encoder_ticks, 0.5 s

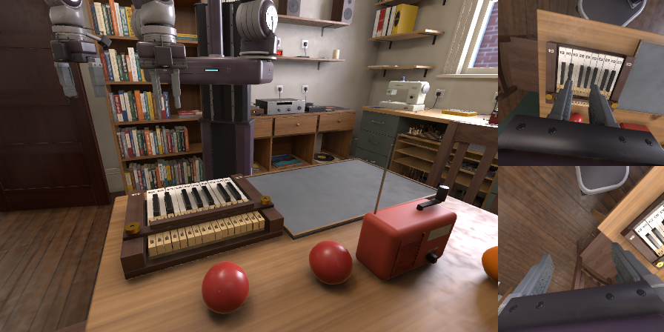R joints 6 14 22 123 0 20 -6, 347 -221 296, 0 0 -100, 0 100 0, 94. L joints -23 21 26 108 -1 26 62, 377 58 280, 0 1 -100, -61 79 1, 29. Torso joints 826. Base. Camera 861 391 341, -90 -25 -36, -27 96 1
2119,2210,2297,3453,2046,2281,1979,94,1789,2283,2339,3279,2033,2343,2752,29,826,0,0,2048

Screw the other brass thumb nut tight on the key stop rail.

done
